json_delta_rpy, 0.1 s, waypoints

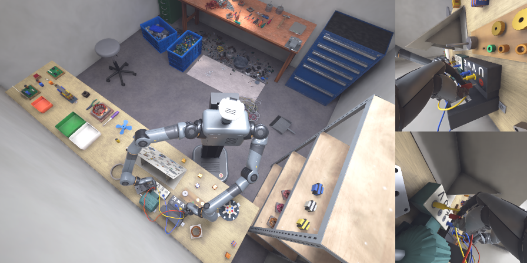R 391 -483 110, 61 51 -61, -69 72 -9, 0, tips 25 40 123, 25 62 123, 6 40 64, -13 38 60. L 554 -250 106, 44 -67 -60, 84 54 2, 0, tips 24 -40 123, 25 -63 124, 6 -40 65, -13 -38 60. Base. Camera 590 -193 1517, -43 2 -90, -1 100 2

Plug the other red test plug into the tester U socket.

{"right": {"position": {"x": 0.4, "y": -0.5, "z": -10.0}, "thumb": {"thumb_x": 2.3, "thumb_y": 19.5, "thumb_z": -8.0}, "index": {"index_x": -1.0, "index_y": -15.2, "index_z": -5.8}, "middle": {"middle_x": 0.0, "middle_y": -0.1, "middle_z": -0.3}, "ring": {"ring_x": -0.1, "ring_y": 0.4, "ring_z": 0.9}}, "left": {"position": {"x": -0.9, "y": -1.6, "z": -9.5}, "thumb": {"thumb_x": 2.1, "thumb_y": -16.7, "thumb_z": -6.4}, "index": {"index_x": -1.0, "index_y": 15.4, "index_z": -6.0}, "middle": {"middle_x": 0.0, "middle_y": -0.4, "middle_z": 0.7}}}
